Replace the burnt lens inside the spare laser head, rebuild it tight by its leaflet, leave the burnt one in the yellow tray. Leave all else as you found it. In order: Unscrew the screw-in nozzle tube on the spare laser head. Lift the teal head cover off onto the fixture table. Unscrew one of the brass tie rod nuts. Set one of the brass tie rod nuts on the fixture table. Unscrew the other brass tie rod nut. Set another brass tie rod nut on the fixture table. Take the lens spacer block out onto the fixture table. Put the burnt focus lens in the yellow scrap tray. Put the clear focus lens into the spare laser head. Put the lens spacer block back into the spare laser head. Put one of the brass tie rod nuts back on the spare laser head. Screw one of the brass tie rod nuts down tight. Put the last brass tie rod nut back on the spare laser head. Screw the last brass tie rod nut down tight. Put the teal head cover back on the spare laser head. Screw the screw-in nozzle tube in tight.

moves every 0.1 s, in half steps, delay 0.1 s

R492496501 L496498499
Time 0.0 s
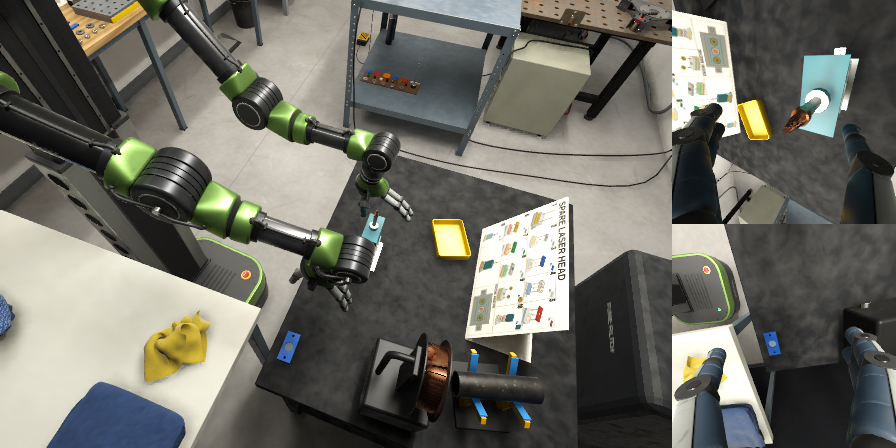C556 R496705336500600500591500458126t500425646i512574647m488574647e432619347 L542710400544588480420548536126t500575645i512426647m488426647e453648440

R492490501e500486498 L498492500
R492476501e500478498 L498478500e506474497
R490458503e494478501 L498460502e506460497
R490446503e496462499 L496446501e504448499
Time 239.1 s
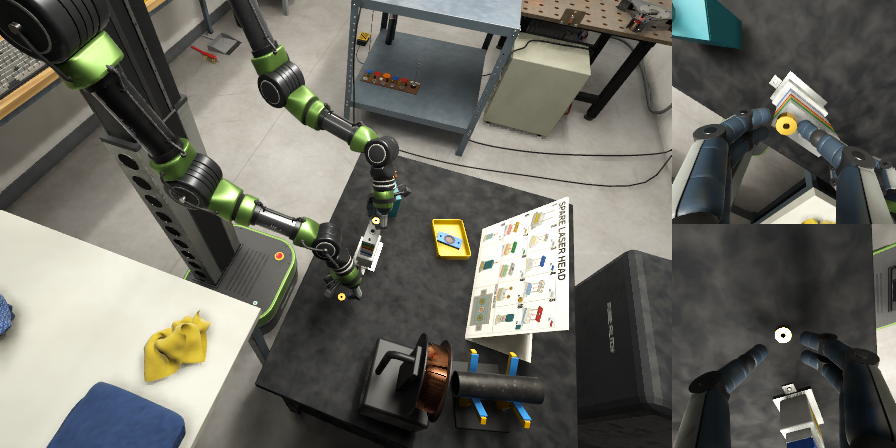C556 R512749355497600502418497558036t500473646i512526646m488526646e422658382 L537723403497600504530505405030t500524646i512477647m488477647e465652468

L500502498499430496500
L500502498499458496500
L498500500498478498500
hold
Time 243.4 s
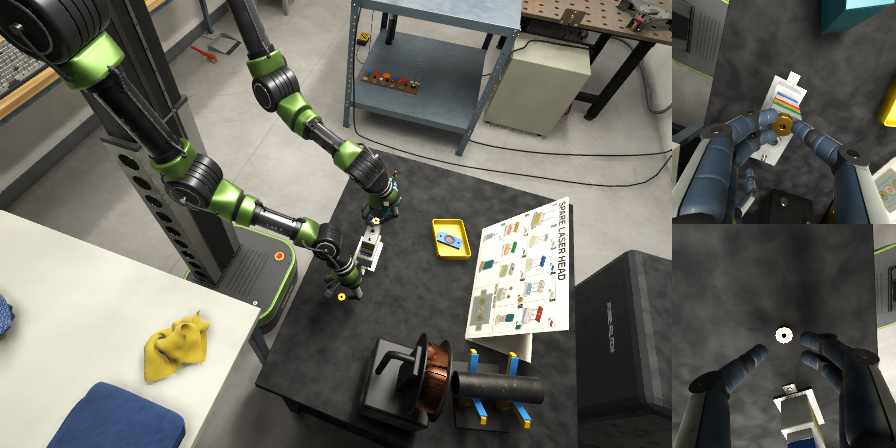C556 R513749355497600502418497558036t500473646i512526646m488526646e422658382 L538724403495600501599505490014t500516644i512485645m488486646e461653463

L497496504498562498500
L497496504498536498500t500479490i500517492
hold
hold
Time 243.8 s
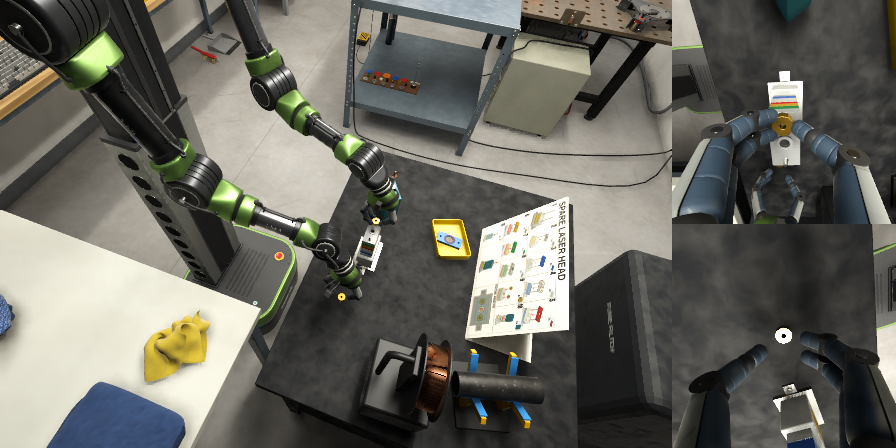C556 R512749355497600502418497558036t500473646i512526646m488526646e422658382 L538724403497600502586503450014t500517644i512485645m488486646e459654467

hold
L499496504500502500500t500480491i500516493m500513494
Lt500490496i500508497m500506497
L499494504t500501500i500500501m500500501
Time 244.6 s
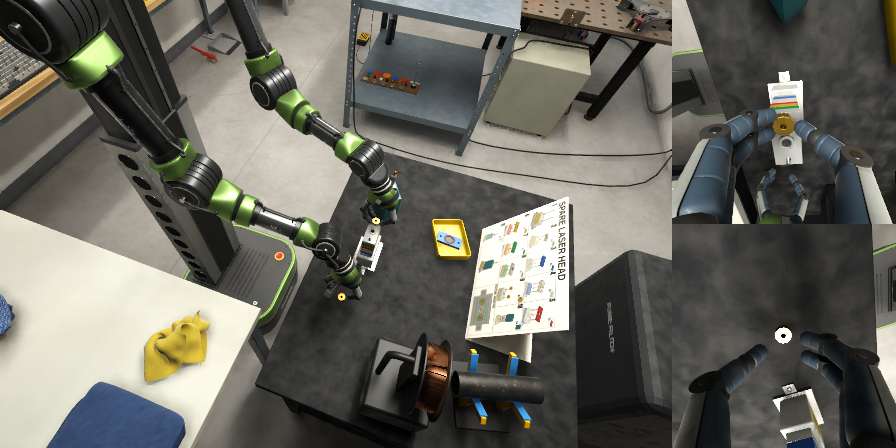C556 R512749355497600502418497558036t500473646i512526646m488526646e422658382 L538723403497600502587503451021t500521644i512482645m488482646e459654467

L498494502500410500500i500498500
L498498502500384500500i500498500m500497500
L498498502500366500500t500501501i500497501m500496501
L500498500502356498500t500501501
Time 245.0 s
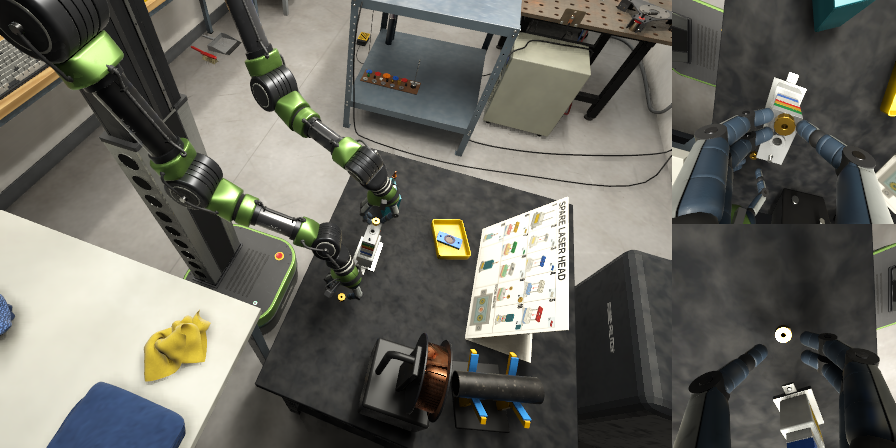C556 R513749355497600502418497558036t500473646i512526646m488526646e422658382 L537723403496600499599504509026t500522645i512480646m488480646e461652462

L500496500502352498500t500501501i500498501
L500496502502350498500t500501500m500498500
L499496504500350498500m500499500
L497496504498348498500i500499500
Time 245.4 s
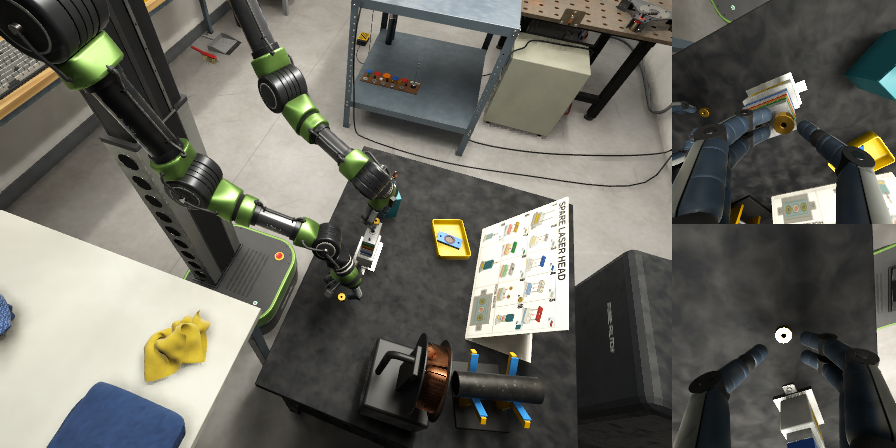C556 R513749355497600502418497558036t500473646i512526646m488526646e422658382 L538723403498600497566504575029t500523645i512478646m488478646e468646454

L495496505494348499500
L495496505490348499500
L495496507488350498500
L493496505488350500500
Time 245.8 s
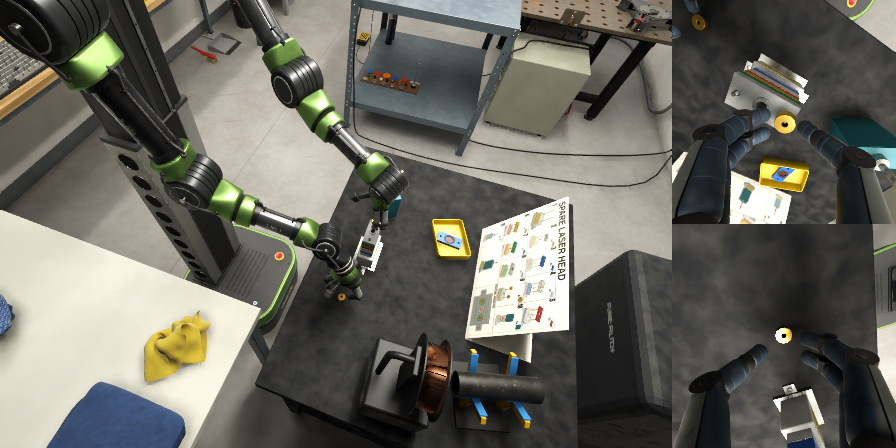C556 R513749355497600502418497558036t500473646i512526646m488526646e422658382 L538723403505600493483508598029t500524645i512477646m488477646e478635446

L493496505487350504500
L496496501489350509500
L496496501492348513500
L498496500496348516500
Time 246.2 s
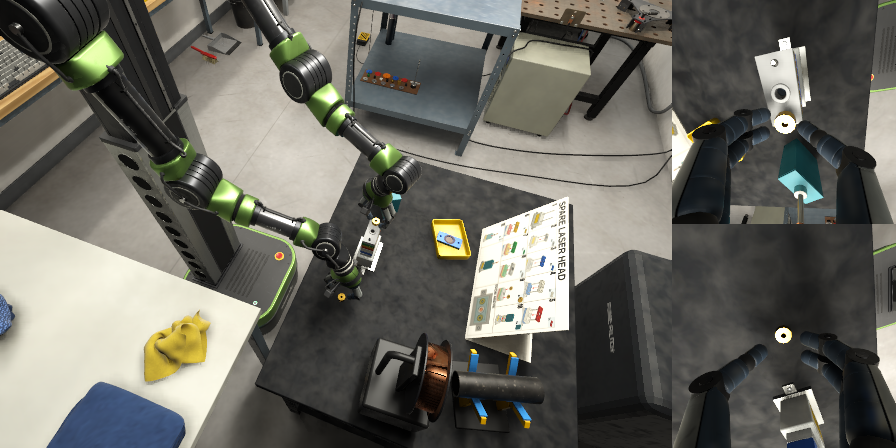C556 R512749355497600502418497558036t500473646i512526646m488526646e422658382 L538722403511599494414512550029t500524645i512477646m488477646e484633448

L498498500498348516500
L498498500500348514500
L498498500498348512500
L496498499497348506500
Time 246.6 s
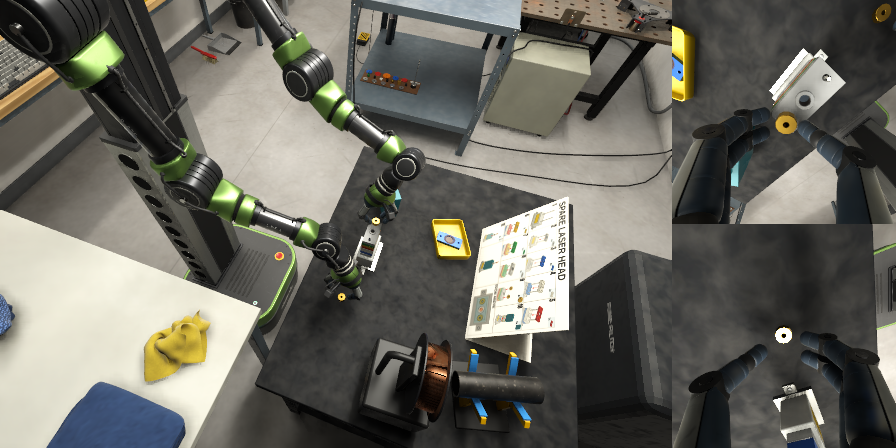C556 R513749355497600502418497558036t500473646i512526646m488526646e422658382 L538722403505600502407506464029t500524645i512477646m488477646e485636454

L496498499496350501500
L496498499496350499500
L498498500496348499500
L498498500496350499500
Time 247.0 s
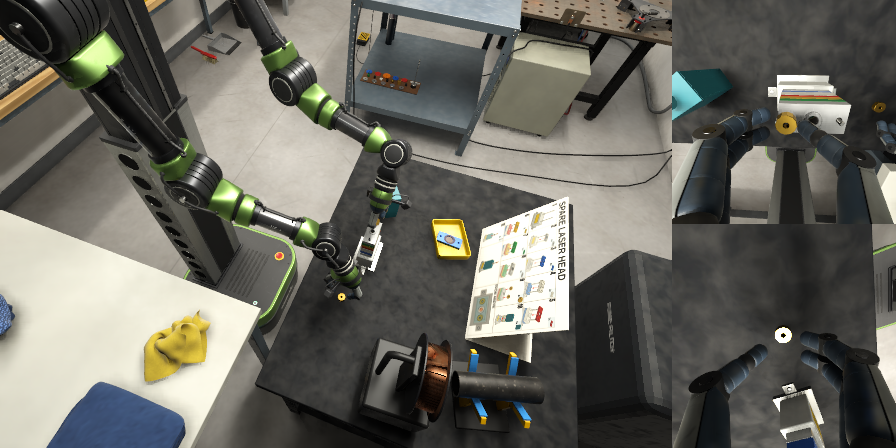C556 R512749355497600502418497558036t500473646i512526646m488526646e422658382 L538723404500600505479505402029t500524645i512477646m488477646e471649466

L498500498496362497500
L500500498497380495500
L501500496497406495500
L500502498499430496500
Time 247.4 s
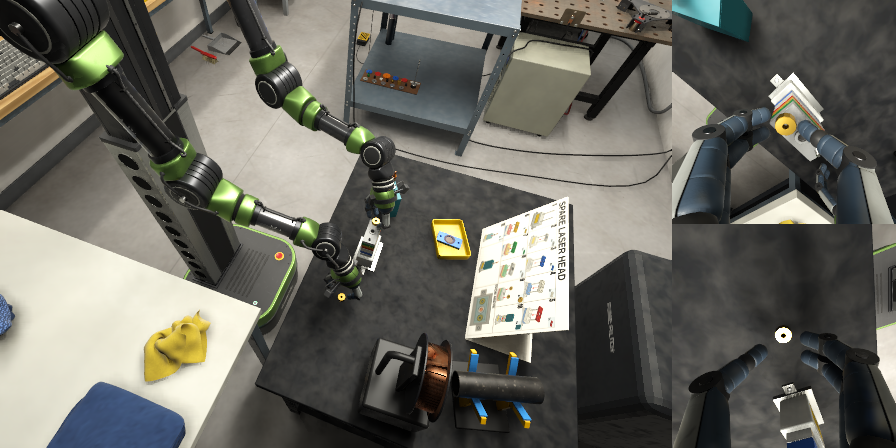C556 R512749355497600502418497558036t500473646i512526646m488526646e422658382 L538723403498600504544504410030t500524645i512477646m488477646e463653469

L500500498498456498500
hold
hold
L498500502
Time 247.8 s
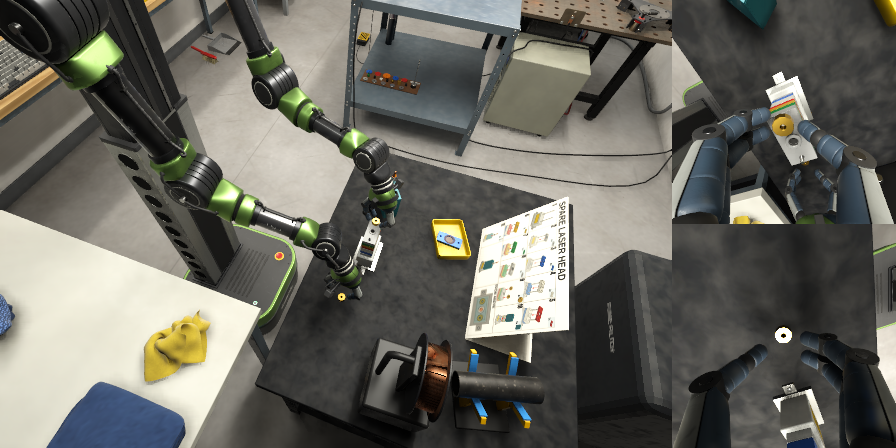C556 R513749355497600502418497558036t500473646i512526646m488526646e422658382 L538723403498600502565503424030t500524645i512477646m488477646e461654469

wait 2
Lt500496500i500505500m500504500
hold
Lt500496500i500505500m500504500
Lt500496500i500504500m500504500
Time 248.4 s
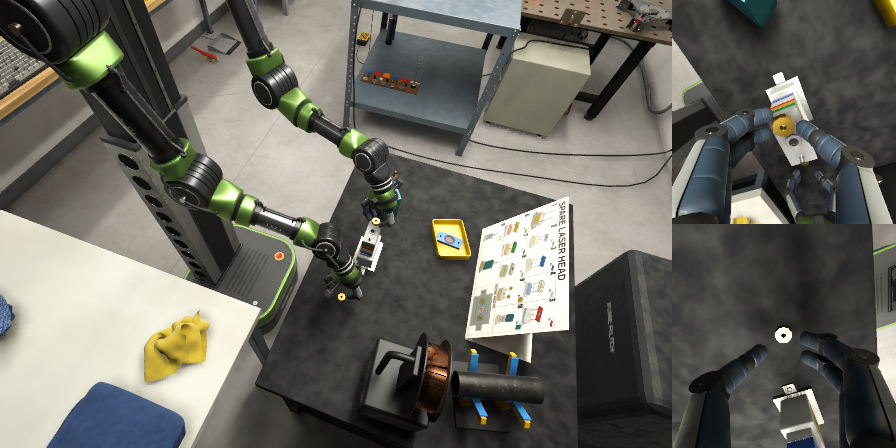C556 R513749355497600502418497558036t500473646i512526646m488526646e422658382 L538723403498600502565503424024t500521645i512480647m488480646e460654469

Lt500493498i500506499m500505499
Lt500480491i500515494m500514494
Lt500471484i500522490m500522490
Lt500475487i500517492m500519492
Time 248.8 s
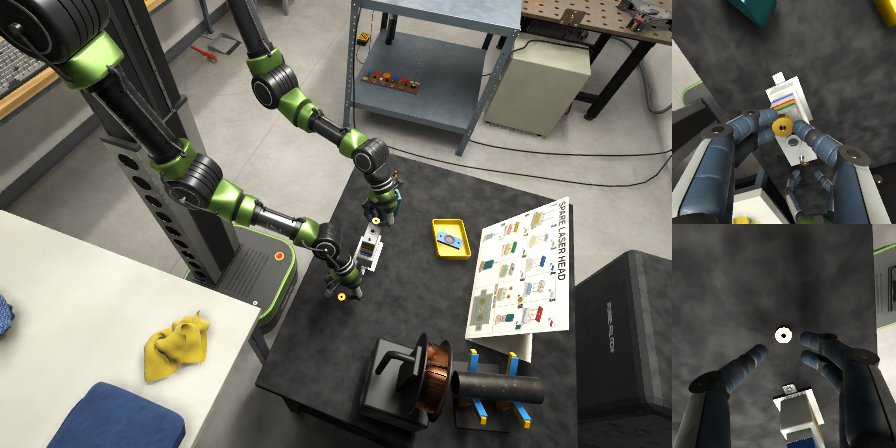C556 R513749355497600502418497558036t500473646i512526646m488526646e422658382 L538723403498600502565503424014t500517644i512486645m488484645e460654469

L496496501500508500500i500517493m500520492
L494498501500530500500
L494500501500558500500t500476488
L494500503500588500500
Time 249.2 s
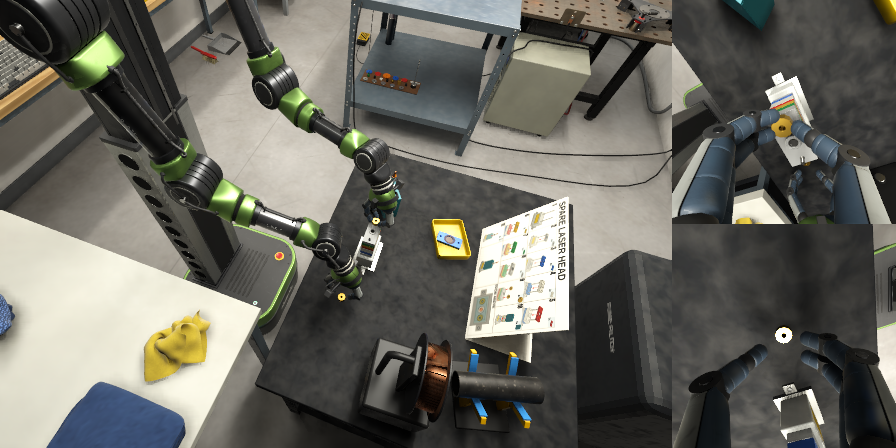C556 R513749355497600502418497558036t500473646i512526646m488526646e422658382 L538724403498600503558503419013t500516644i512487645m488484645e461654469

L494500503500610500500
L494500503500624500500
L494498503498628502500
L494498503498630502500t500477489i500515493m500518492
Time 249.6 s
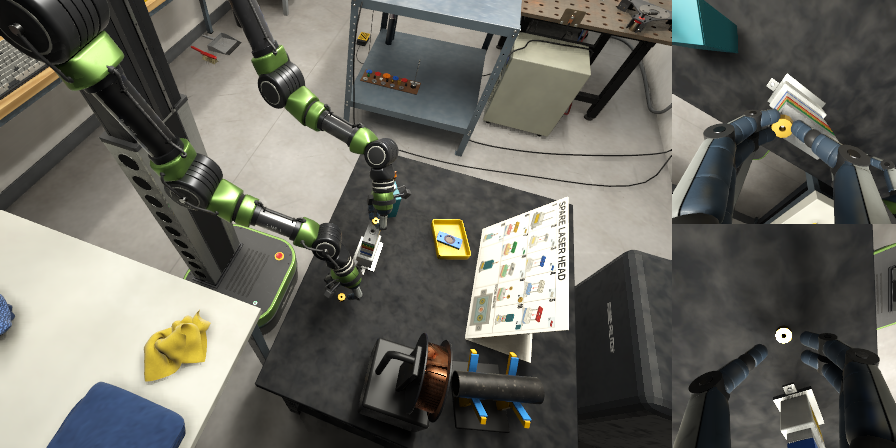C556 R513749355497600502418497558036t500473646i512526646m488526646e422658382 L538724403501600504500504400013t500516644i512487645m488485645e468651467

L495498505498630502500
L495498505500630502500
L495498505500624502500
L495498505500612500500
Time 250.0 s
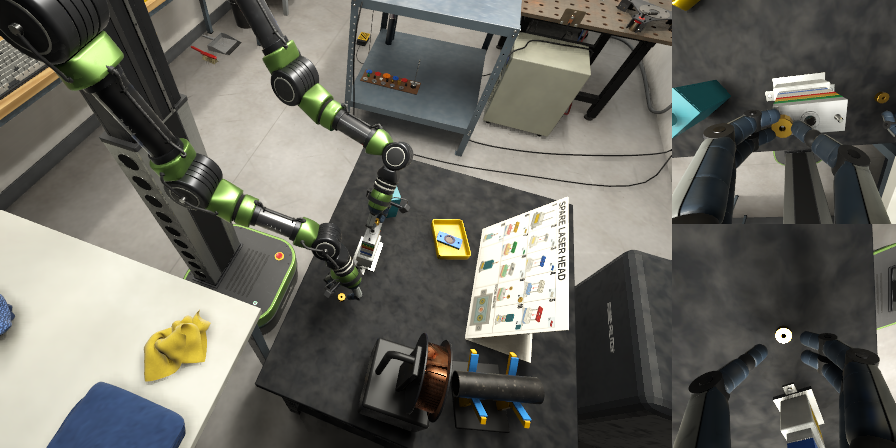C556 R512749355497600502418497558036t500473646i512526646m488526646e422658382 L538724402503600503439504421013t500516644i512487645m488485645e477645462

L495498505498592500500
L497498508498570498500
L497498508498550500500
hold
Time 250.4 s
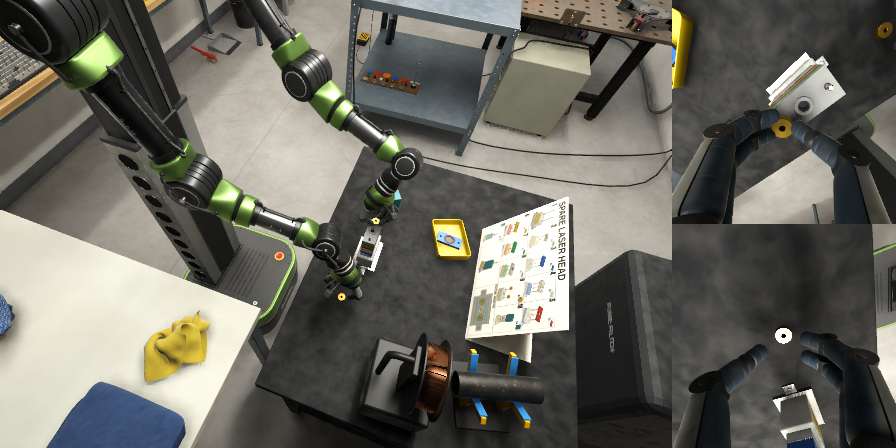C556 R512749355497600502418497558036t500473646i512526646m488526646e422658382 L537724403505600500406504466013t500516644i512487645m488485645e484636455

L497498506500514500500
hold
hold
hold
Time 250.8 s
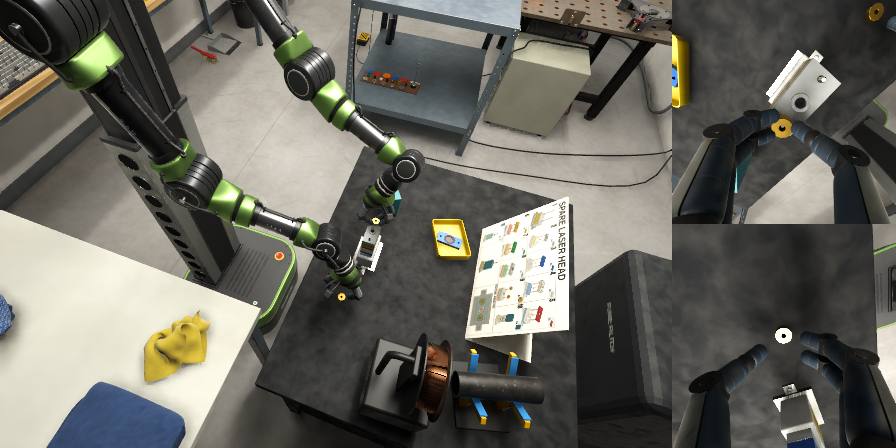C556 R513749355497600502418497558036t500473646i512526646m488526646e422658382 L537724403505600499402505478013t500516644i512487645m488485645e486634454

L499498506498520498500
L499498506499542496500
L497498506499570492500
L497498508499592490500
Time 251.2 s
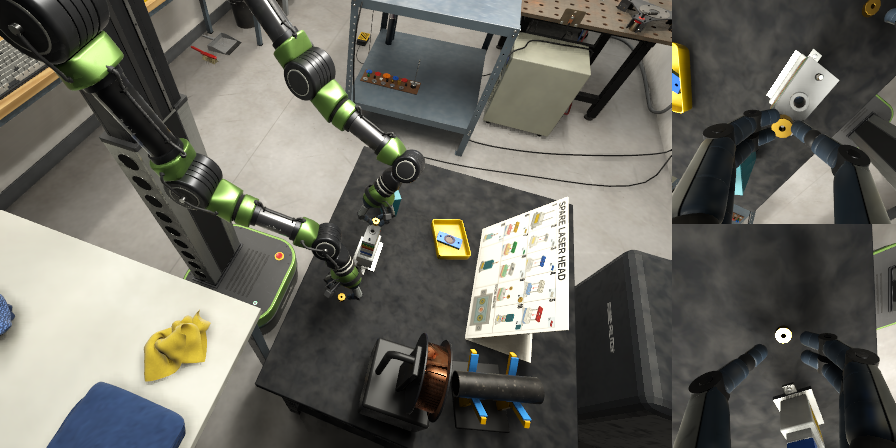C556 R512749355497600502418497558036t500473646i512526646m488526646e422658382 L537724403506600497400506492013t500516644i512487645m488485645e486633452

L499498506499606490500
L499498506503610490500i500516493m500519492
L501498506505612491500
L501498504507612493500
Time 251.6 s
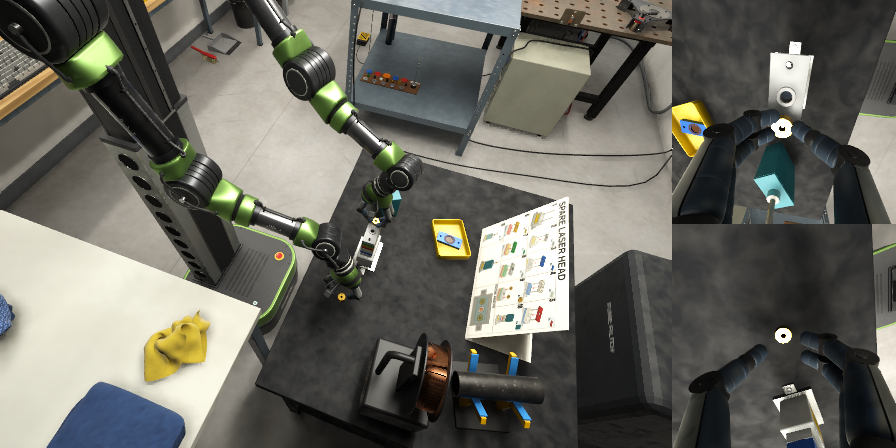C556 R512749355497600502418497558036t500473646i512526646m488526646e422658382 L537724403509599493413511549013t500516644i512487645m488484645e485631448

L501498504509612495500
L502498502510612497500
L502498502510612499500
L504498501512612502500
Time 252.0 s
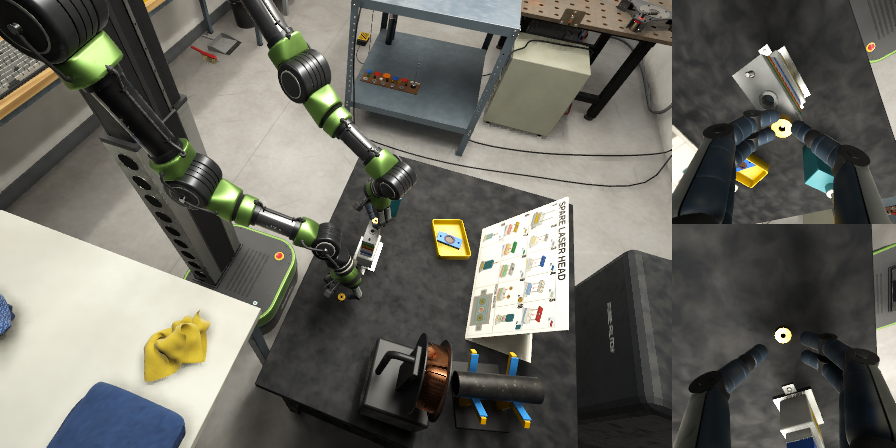C556 R512749355497600502418497558036t500473646i512526646m488526646e422658382 L537724403506600492460509591013t500516644i512487645m488484646e482632445

L502498500510614503500
L502498498510612503500
L502498498506602501500
L500498498504588501500
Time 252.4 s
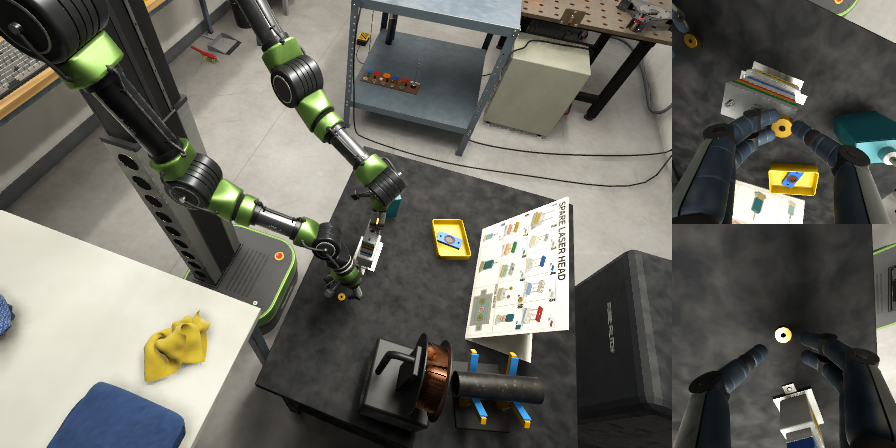C556 R512749355497600502418497558036t500473646i512526646m488526646e422658382 L537724404500600495515505599014t500516644i512487645m488484646e478635446

L498498500502568500500
L496498501502550498500i500519492m500516493
L494498501500530498500
hold
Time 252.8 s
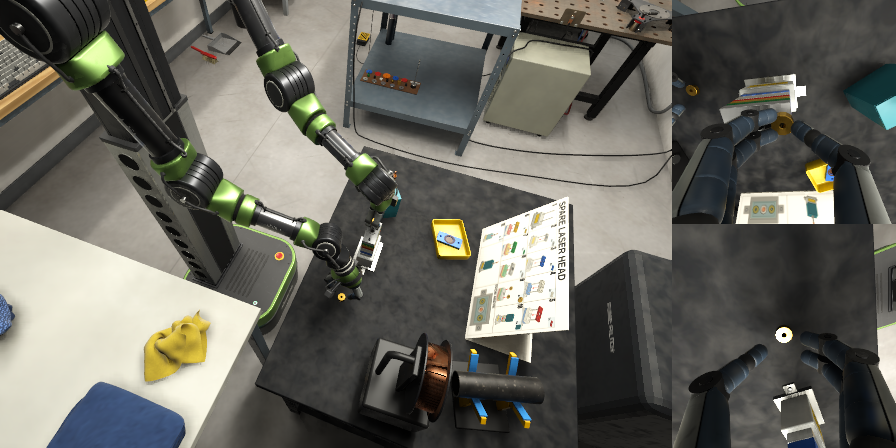C556 R513749355497600502418497558036t500473646i512526646m488526646e422658382 L538724403498600498557503582014t500516644i512484646m488487645e471642450

L494498503500508500500t500478490i500521491m500514494
hold
Lm500513494
Lt500479491
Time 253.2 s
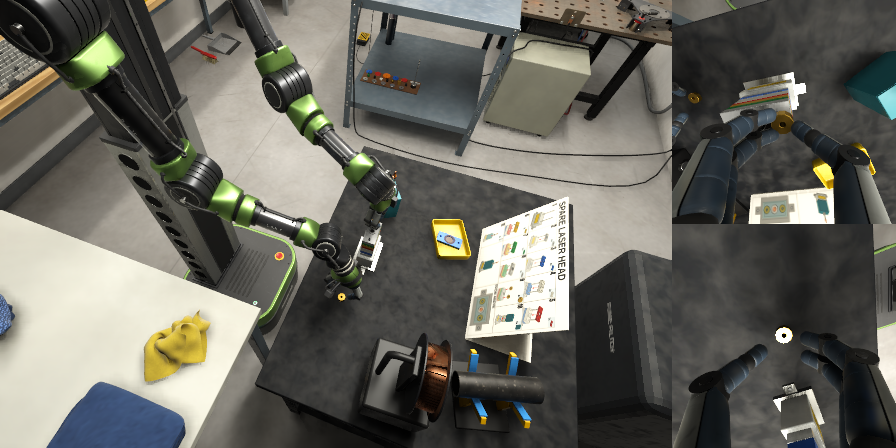C556 R513749355497600502418497558036t500473646i512526646m488526646e422658382 L538724403498600498560503580013t500516644i512483646m488488645e471643451

R496512501t500501500 Lm500512495
R496538501
R496554501500502498500
R496556501
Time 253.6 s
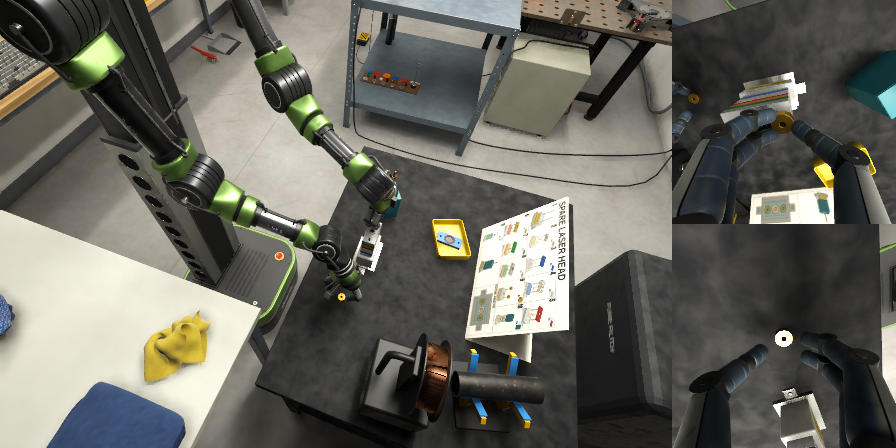C556 R512753355497600502418497558035t500474646i512526646m488526646e423657382 L538724403498600498561503579014t500516644i512483646m488488645e471643451

R498540502 Lt500480491i500520491m500510495
Lt500481492
R498506502
Li500520492m500510496
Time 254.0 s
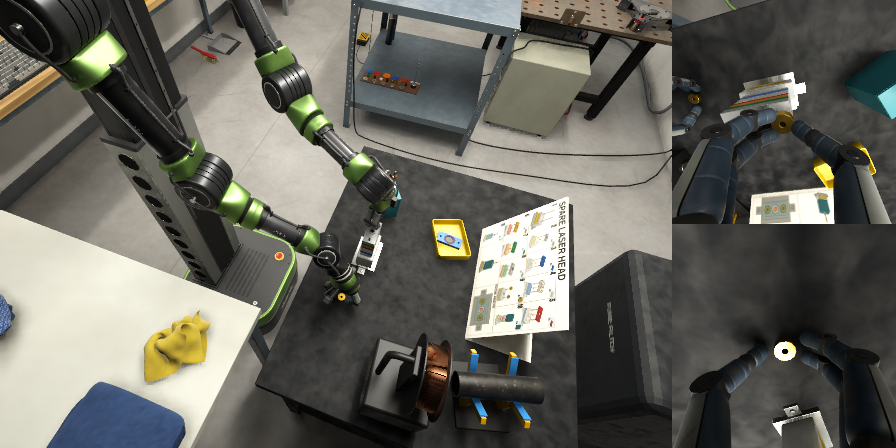C556 R512760355498600502419497558035t500474646i512526646m488526646e428655381 L538724403498600498561503579014t500516644i512483646m488488645e471643451

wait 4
R497496504
hold
R495496503
hold
hold
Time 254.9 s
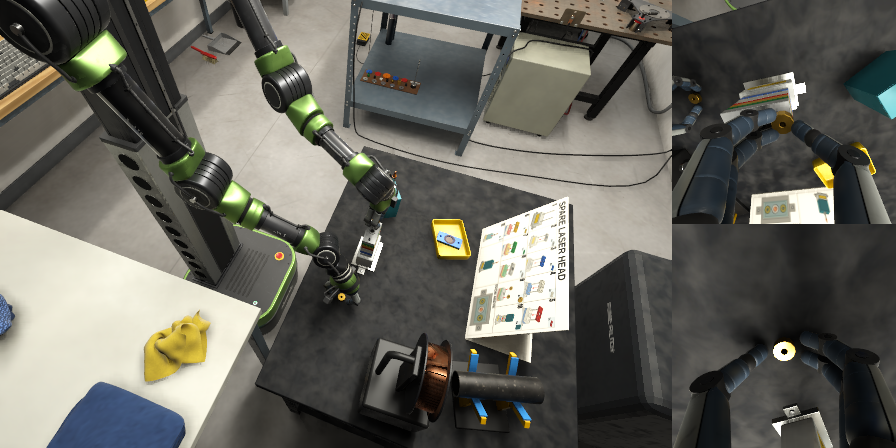C556 R512760355498600502419497558035t500474646i512526646m488526646e428655381 L538724403498600498561503579014t500517644i512483646m488488645e471643451

hold
Rt500504500i500496500m500496500
Rt500505500m500495500 Lt500482493m500509496
Rt500505500i500496500
Rt500505500i500496500m500495500
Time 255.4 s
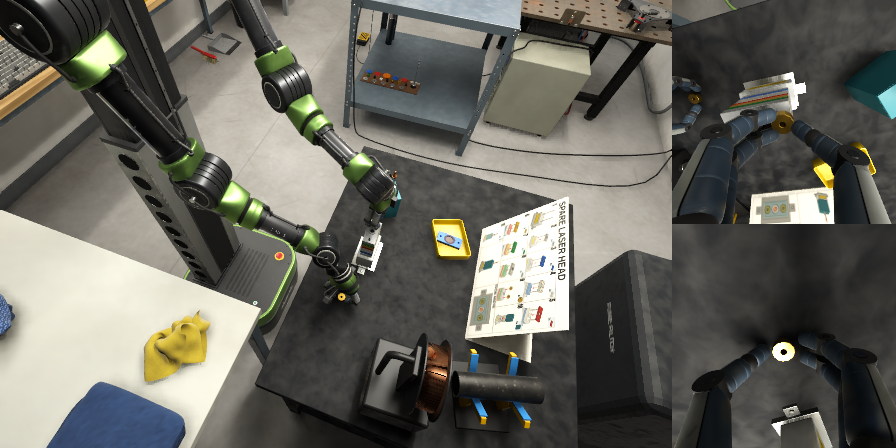C556 R512760355498600502419497558029t500477646i512523646m488523646e428655381 L538724403498600498561503579014t500517644i512483646m488488645e471643451

Rt500505500i500496500m500495500
Rt500505500i500496500m500495500
Rt500505500i500496500m500495500 Lt500483493i500519492m500508496
Rt500500499i500496500m500501500
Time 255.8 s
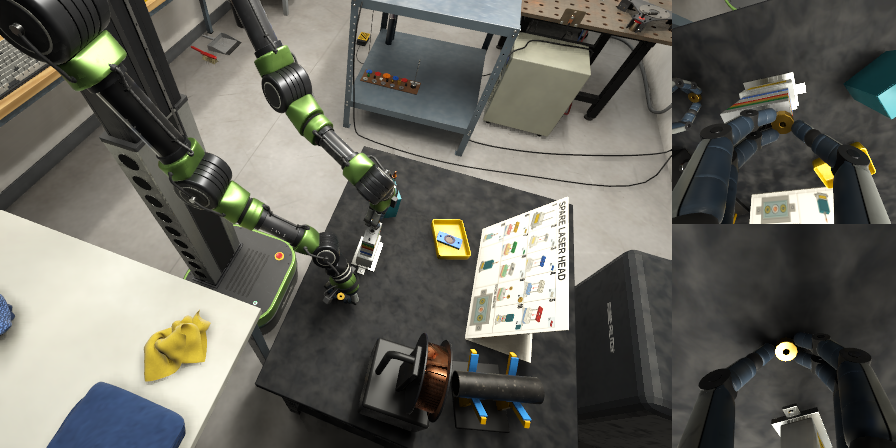C556 R512760355498600502419497558019t500482646i512518646m488518647e428655381 L538724403498600498561503579014t500517644i512483646m488488645e471643451

Rt500502499i500499500m500499499
Rt500508497i500496498m500494498
Rt500513495i500493497m500490497
Rt500512496
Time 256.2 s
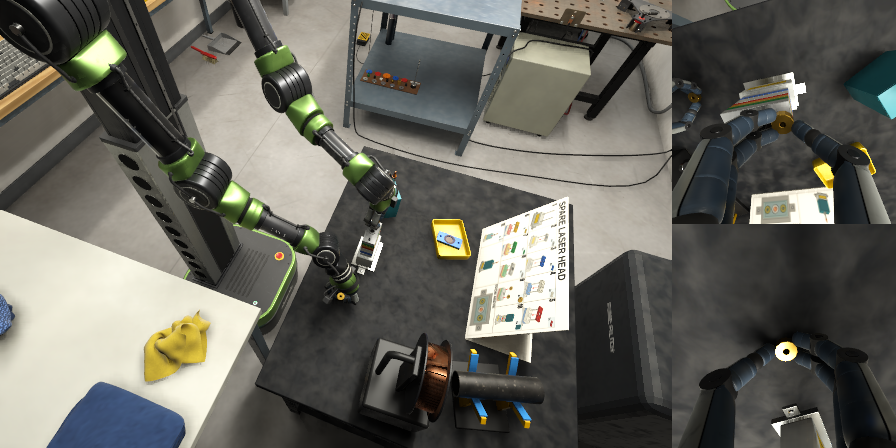C556 R512760355498600502419497558017t500483645i512517647m488518646e428655381 L538724403498600498561503579014t500517644i512483646m488488645e471643451

Rt500510496i500492497
hold
hold
R498488502 Lt500491497i500510496m500504498
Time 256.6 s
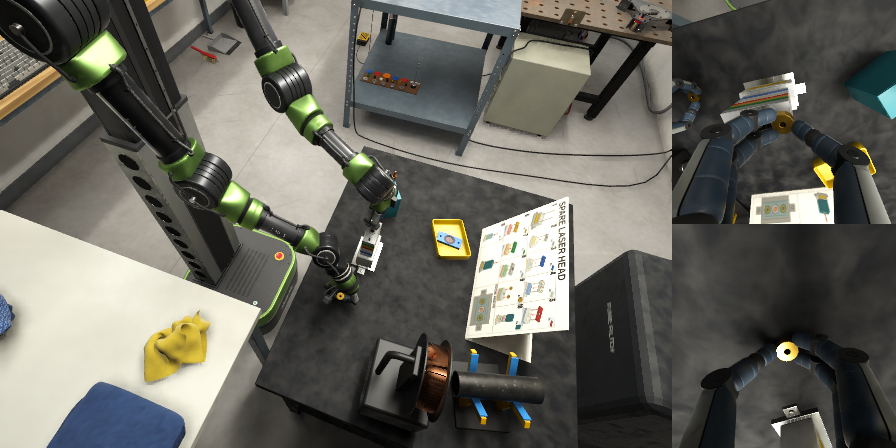C556 R512760355498600502419497558015t500485645i512517646m488517646e428655381 L538724403498600498561503579014t500517644i512483646m488488645e471643451

R498476502 Lt500501500i500501500m500501500
R498448502498498500500 L494496503t500502500i500499500m500499500
R498420502498496500500 L494490503t500502500i500498500m500498500
R500390502500490500500 L495462503t500503500i500496500m500497500
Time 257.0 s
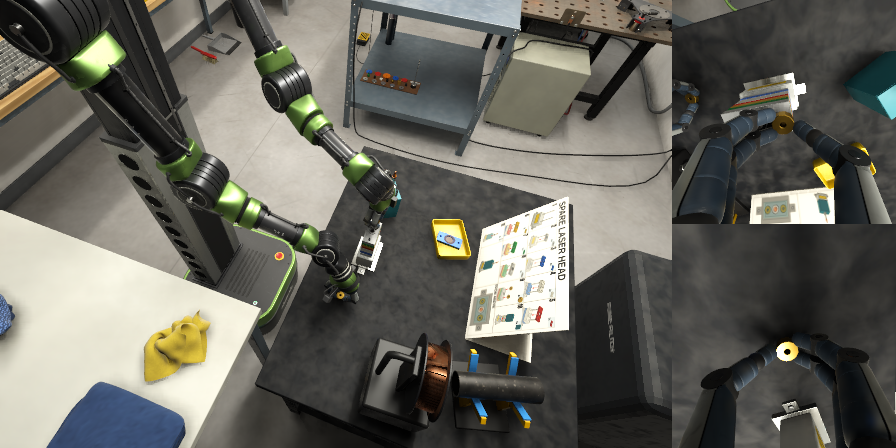C556 R512757355498600502419497558015t500485645i512517646m488517646e425656381 L538723403498600498561503579018t500519645i512482647m488486645e470643451

R500370502500484500500m500490497 L495430503t500507500i500492500m500490500
R500358502500478500500t500512496i500490497m500489496 L499408508496504499500t500508500i500491500m500488500
R499354504500476500500t500513495i500489496m500488496 L501404518494508499500m500490501
R502358512500476502500t500514495 L515422553486518496500
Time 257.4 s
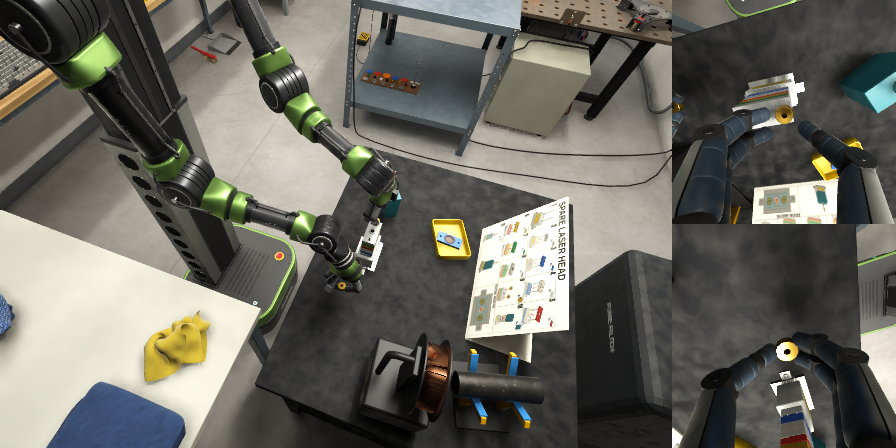C556 R512736355498600501414498552015t500485645i512517646m488517646e416659383 L538714403498600497561503579032t500526645i512475646m488478646e468645453

R511368522500476502500 L525444592479530493500t500502501
R522390542502478502500 L539470639471544490500
R534412559500482500500 L547484668468552485500
R549440584500480500500 L550496677466554481500
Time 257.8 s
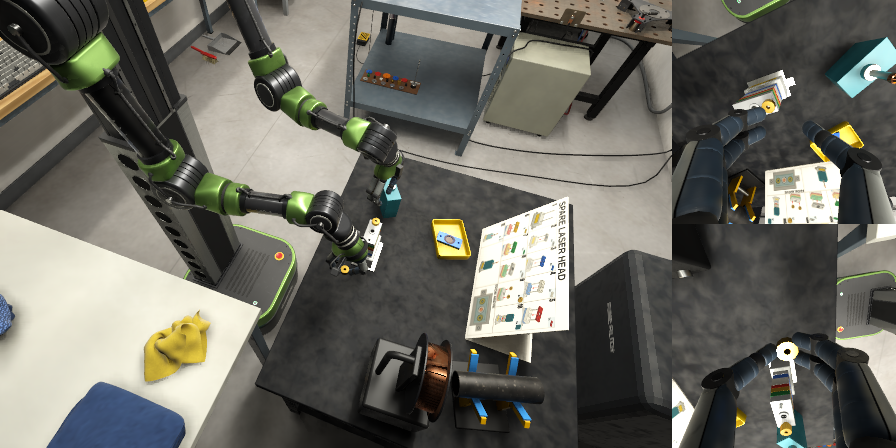C556 R514714358498600501408498539015t500485645i512517646m488517646e414660384 L541703415500599487573509568040t500529646i512472646m488472646e462653466

R560462603500476500500 L547504670467550477500
R572484621502472500500 L540520647469546475500
R575504626502472500500 L533538624473540476500
R560526601502478500500 L524562588477534477500
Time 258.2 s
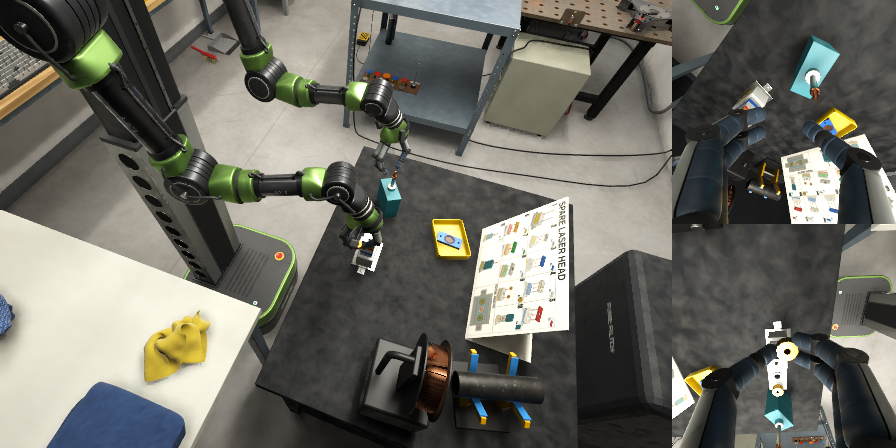C556 R523706374498600500404498527015t500485645i512517646m488517646e422658386 L550704443503594467591511541040t500530646i512472646m488472646e451660485

R539544566500486500500 L516586559480528481500
R516560531500492500500 L506612531484522484500
R505564511 L500620514488518484500
R498548502 L495592505491512489500
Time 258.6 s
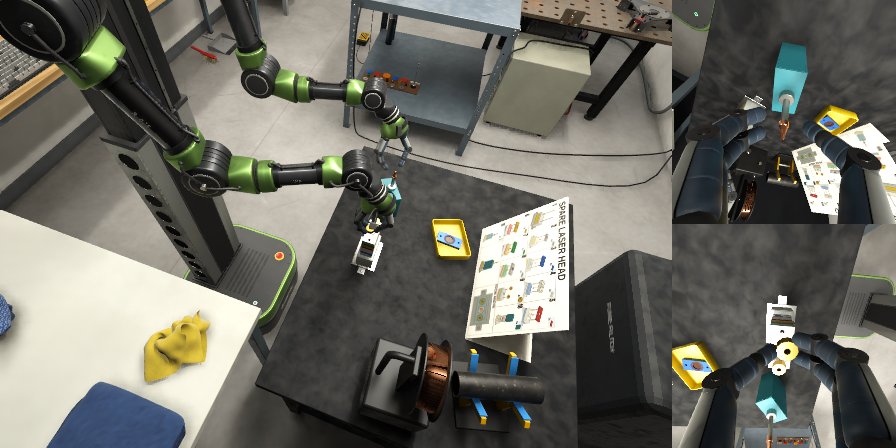C556 R532713388497600500401497517015t500485645i512517646m488517646e429655389 L554717455506589454598504522040t500529646i512472646m488472646e447661490

L496550501
hold
hold
hold
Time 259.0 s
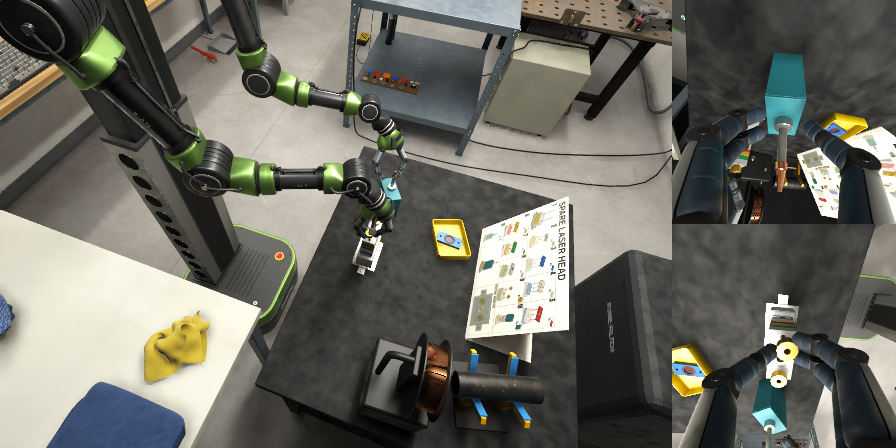C556 R532719388497600500401497516015t500485645i512517646m488517646e430655389 L553729456508587451599500517040t500529646i512472646m488472646e448661491

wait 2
R498500498 L497498495
hold
R496500497 L497498495
hold
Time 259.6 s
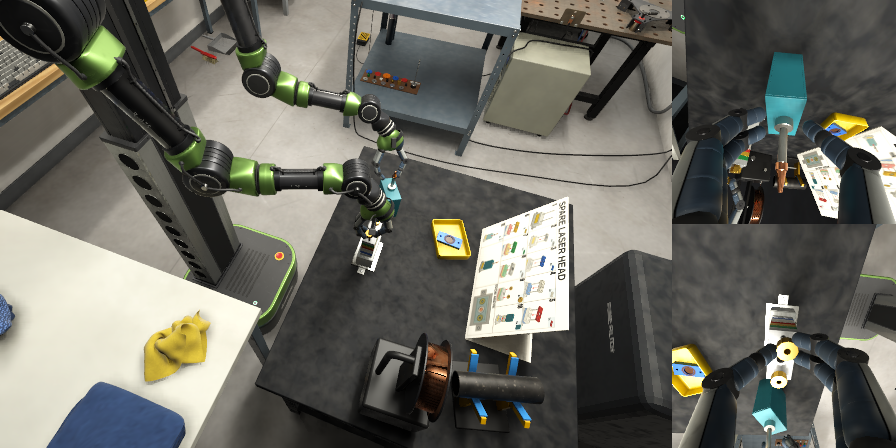C556 R532719388497600500401497516015t500485645i512517646m488517646e430655389 L553729456508587451599500517040t500529646i512472646m488472646e448661490

hold
hold
R502504498 L498498500t500504500i500496500m500495500
R504510499 Lt500512500i500488500m500487500
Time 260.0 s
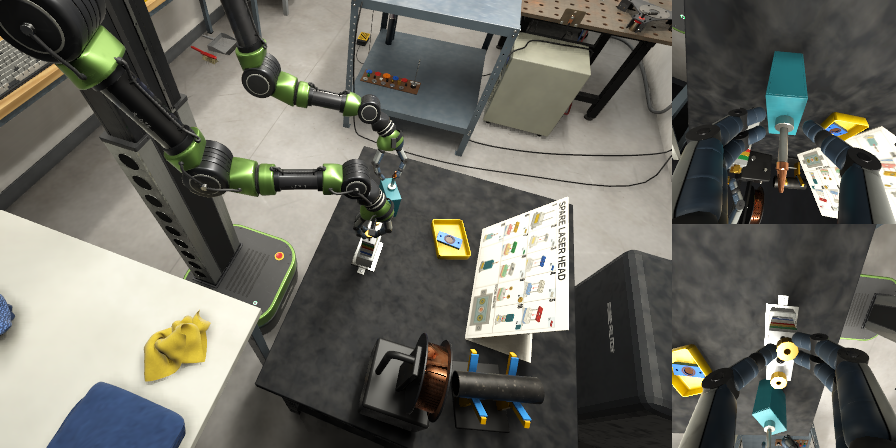C556 R532719388497600500401497516015t500485645i512517646m488517646e430655389 L553729455508587451599500517042t500530646i512471646m488472646e448661490

R504514499 Lt500513500i500487500m500486500
R502514498 Lm500490500
R500514500
R498514500
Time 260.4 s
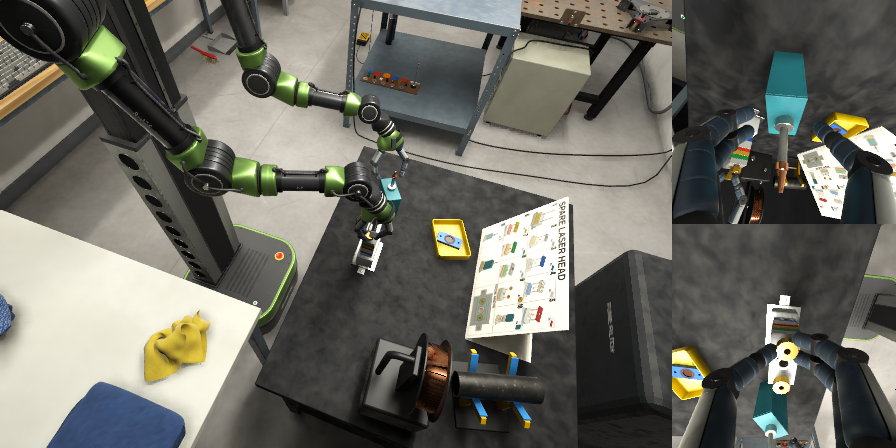C556 R533722388497600500401497516015t500485645i512517646m488517646e431655389 L553729455508587451599500517066t500542646i512459647m488459647e448661490

hold
hold
hold
hold
hold
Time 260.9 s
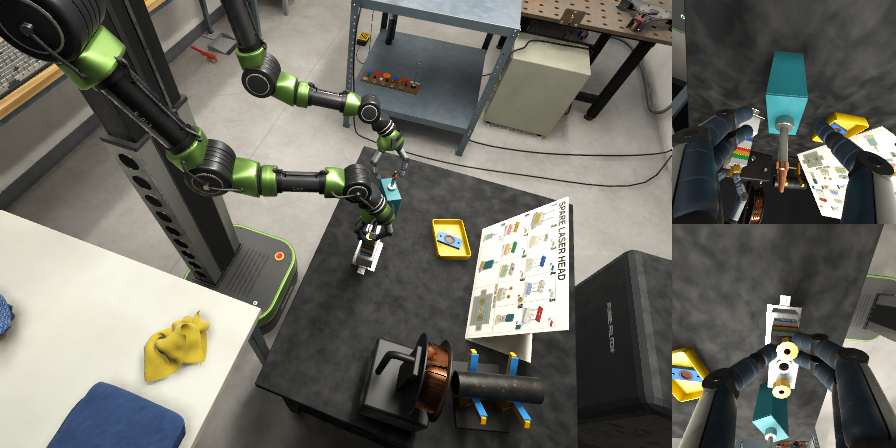C556 R533723388497600500401497516015t500485645i512517646m488517646e431654389 L553729455508587451599500517068t500543646i512459646m488458646e448661490

hold
L500498502
hold
hold
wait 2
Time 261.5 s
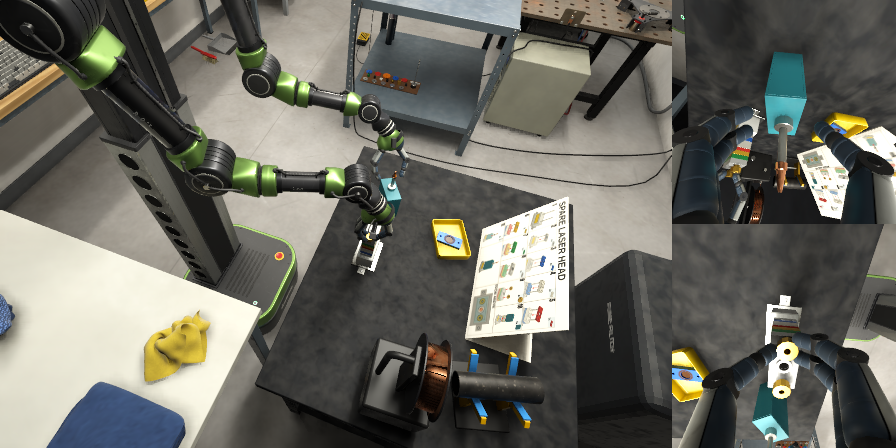C556 R533723388497600500401497516015t500485645i512517646m488517646e431654389 L553729456508587451599500517068t500543646i512459646m488458646e448661490

R494502499500528498500t500523489i500480492m500479491
R492502497502556498500t500535477i500469484m500469483
R492502497502592500500t500538473i500467482m500467481
R492500497500616500500m500469483
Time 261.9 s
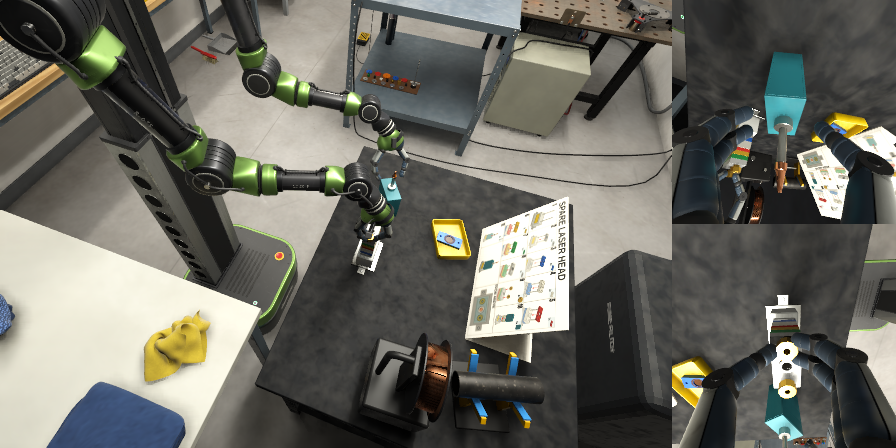C556 R533723388498600502409497541012t500486645i512516645m488514645e432654390 L554729456508587451599500517068t500543646i512459646m488458646e448661490

R492500499500634500500
R492500499498644500500
R492500501498650500500
R494500501498652502500 L496498499
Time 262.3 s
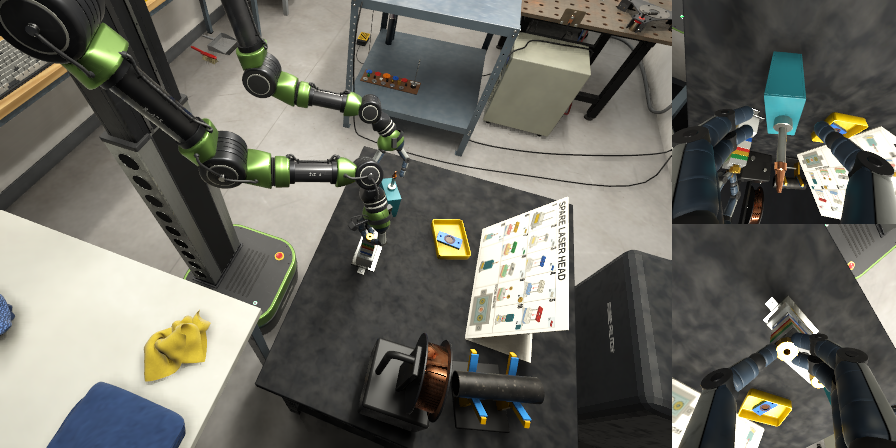C556 R533723387500600504466496594012t500486644i512516645m488514645e442649393 L554729456508587451599500517068t500543646i512459646m488458646e448661490

R494500501498652502500
R495500503500652502500
R495500503500652498500
R495498503503652494500
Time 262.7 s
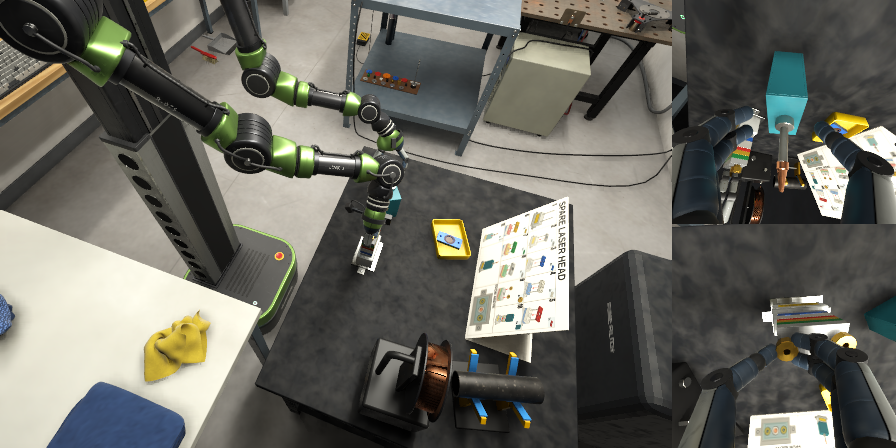C556 R532724387503600503551496586012t500485644i512516645m488513645e459636394 L553729455508587451599500517068t500543646i512459646m488458646e448661490

R495498503505652491500
R495498503508652489500
R497498504509652493500
R500498502510652499500
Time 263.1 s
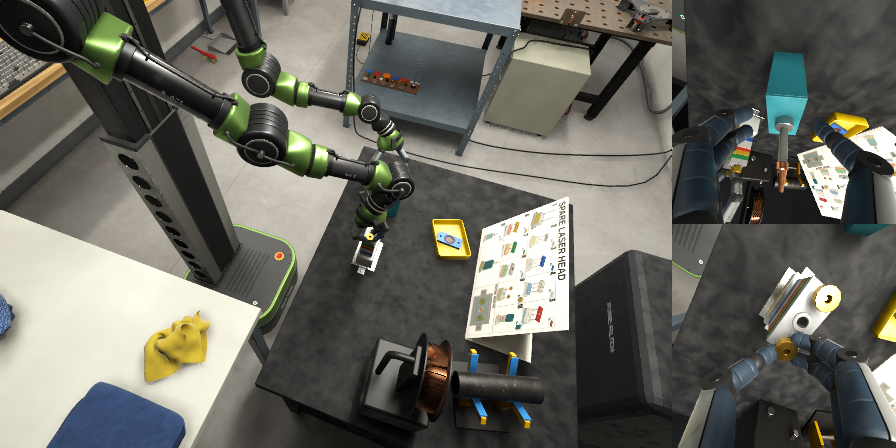C556 R531724387510600500596490526012t500486644i512516645m488513645e464630391 L553729456508587451599500517068t500543646i512459646m488458646e448661490

R504498503511652506500
R506498501509652509500
R506498501507652509500
R506498499505652507500
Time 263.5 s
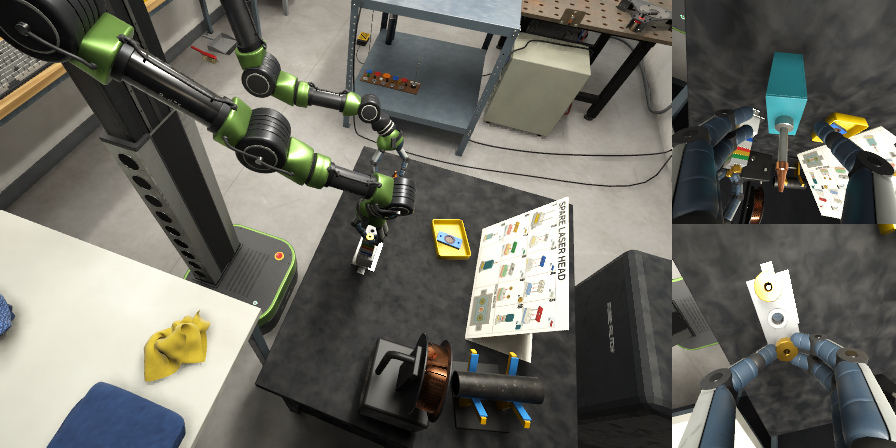C556 R531724388504600496574495433012t500485644i512516645m488513645e464630384 L553729456508587451599500517068t500543646i512459646m488458646e448661490

R504498499506652503500
R505498497504652499500
R503500496502652498500
R503500494503654496500
